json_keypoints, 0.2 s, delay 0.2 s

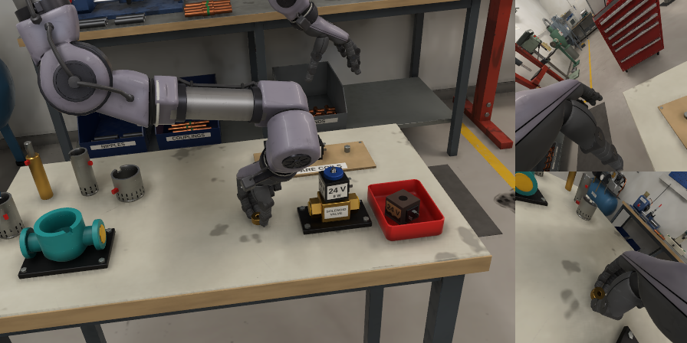R 339 -294 15, 0 0 -100, -26 96 0, 18, tips 15 29 124, 22 63 125, 5 62 125, -11 40 63, -27 38 56. L 623 1 134, 0 0 -100, -100 0 0, 96, tips 15 12 123, 26 -105 124, 5 -106 125, -16 -106 122, -40 -102 103. Camera 156 -1024 589, 21 82 -54, 95 -30 -8
{"right": {"points": [338.9, -293.7, 134.5, 343.7, -312.2, 14.6, 333.8, -275.8, 14.5], "thumb": [14.8, 29.5, 124.0], "index": [21.9, 62.7, 125.2], "middle": [5.0, 61.8, 124.8], "ring": [-11.4, 40.2, 62.7], "little": [-27.1, 37.8, 56.4]}, "left": {"points": [622.7, 1.4, 253.9, 564.8, 1.3, 133.8, 680.8, 1.4, 133.9], "thumb": [15.0, 12.0, 123.1], "index": [25.9, -105.4, 124.4], "middle": [5.0, -106.2, 125.3], "ring": [-16.1, -106.3, 121.7], "little": [-39.7, -102.0, 103.2]}}

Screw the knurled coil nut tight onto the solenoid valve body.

{"right": {"points": [338.1, -293.2, 172.3, 341.2, -304.5, 52.3, 335.1, -282.4, 52.2], "thumb": [16.9, 42.0, 121.0], "index": [20.9, 54.3, 123.3], "middle": [5.0, 55.0, 123.1], "ring": [-11.4, 40.7, 58.4], "little": [-27.2, 38.3, 53.2]}, "left": {"points": [622.6, 1.5, 253.9, 564.7, 1.4, 133.9, 680.7, 1.6, 133.9]}}
